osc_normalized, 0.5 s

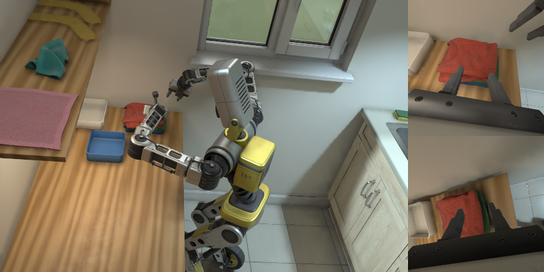R 508 -321 952, 45 -17 -88, -82 -47 -33, 49. L 526 -147 948, 48 -62 -62, -85 -50 -17, 50. Base. Camera -294 1294 2226, 26 -72 -64, -88 -45 14

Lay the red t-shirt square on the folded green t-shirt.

[-0.099, 0.020, 0.053, 0.010, 0.018, 0.010, -0.11, 0.300, 0.348, 0.047, -0.160, 0.132, -0.002, -0.11, 0.000, 0.000, 0.000]
